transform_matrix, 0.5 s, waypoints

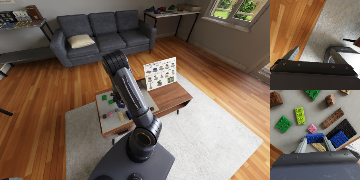R 402 -295 508, 1 0 -100, -87 -49 -1, 56. L 421 438 598, 0 0 -100, 0 -100 0, 110. Base. Head -49 50. Camera 23 -57 1244, 42 -48 -77, -75 -66 0
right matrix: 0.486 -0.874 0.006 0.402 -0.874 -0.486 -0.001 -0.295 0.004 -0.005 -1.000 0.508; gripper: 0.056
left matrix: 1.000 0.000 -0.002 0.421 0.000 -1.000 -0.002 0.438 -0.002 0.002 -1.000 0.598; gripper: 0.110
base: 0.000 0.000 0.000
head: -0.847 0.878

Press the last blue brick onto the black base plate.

right matrix: -0.136 -0.991 -0.005 0.318 -0.991 0.136 -0.002 -0.343 0.003 0.004 -1.000 0.507; gripper: 0.047
left matrix: 1.000 0.000 -0.002 0.421 0.000 -1.000 -0.001 0.438 -0.002 0.001 -1.000 0.598
